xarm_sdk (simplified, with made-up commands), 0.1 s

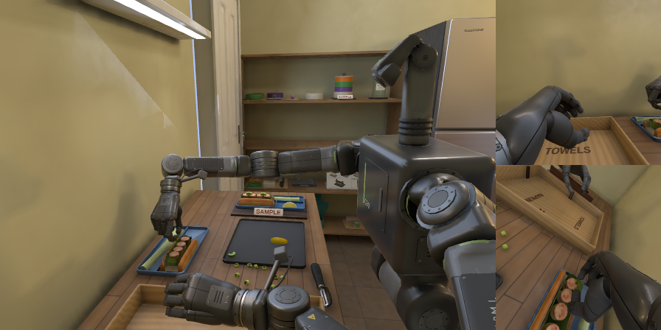R 604 -128 955, -10 -1 -100, 8 100 -1, 11, tips 17 27 107, 18 62 108, 6 43 68, -10 41 61, -22 40 55. L 488 182 1003, 58 -58 -57, -79 -22 -58, 29, tips 15 -25 125, 21 -69 126, 4 -69 125, -12 -70 121, -27 -72 109. Base. Camera 334 699 1404, 6 -96 -26, -100 -5 -2
right.set_servo_cartesian([603.5, -127.7, 954.6, -179.2, -5.7, 175.1])
right.set_gripper_position(94)
right.move_thumb(17.0, 27.0, 106.6)
right.move_index(17.8, 61.9, 108.3)
right.move_middle(6.2, 43.5, 68.4)
right.move_ring(-9.6, 41.4, 60.9)
right.move_little(-21.6, 40.4, 55.0)
left.set_servo_cartesian([488.3, 182.4, 1002.7, -134.7, -35.6, -104.9])
left.set_gripper_position(259)
left.move_thumb(14.9, -24.7, 124.6)
left.move_index(20.8, -69.2, 125.5)
left.move_middle(4.4, -68.8, 125.4)
left.move_ring(-12.4, -69.7, 121.2)
left.move_little(-26.9, -71.9, 109.2)
base.move(0.0, 0.0, 0.0)

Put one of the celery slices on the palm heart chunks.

right.set_servo_cartesian([603.5, -127.6, 951.5, -179.1, -5.7, 172.6])
right.set_gripper_position(67)
right.move_thumb(16.6, 27.7, 105.2)
right.move_index(17.8, 59.4, 106.9)
right.move_middle(6.1, 43.5, 68.4)
right.move_ring(-9.7, 41.2, 61.3)
right.move_little(-21.5, 40.5, 54.9)
left.set_servo_cartesian([488.2, 182.4, 1002.7, -134.7, -35.5, -104.9])
left.set_gripper_position(261)
left.move_thumb(14.8, -24.8, 124.6)
left.move_middle(4.4, -68.5, 125.4)
left.move_ring(-12.4, -68.8, 121.2)
left.move_little(-27.0, -72.0, 109.2)
